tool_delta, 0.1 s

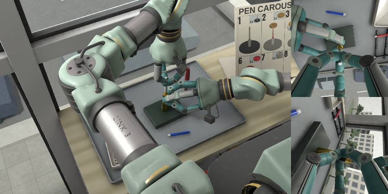R 50 754 600, -94 33 5, -26 -82 51, 4, tips 0 -3 144, 5 5 146, -18 10 146. L 45 684 612, 0 100 -10, -67 -7 -74, 0, tips 0 6 145, 4 -3 145, -12 -6 146. Base. Camera 832, -2 78 63, 100 2 0

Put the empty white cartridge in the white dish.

R497495502501499501533t500526479i464478462m536479470 L500500484500500500520t499479486i475513479m529517477 B500500500
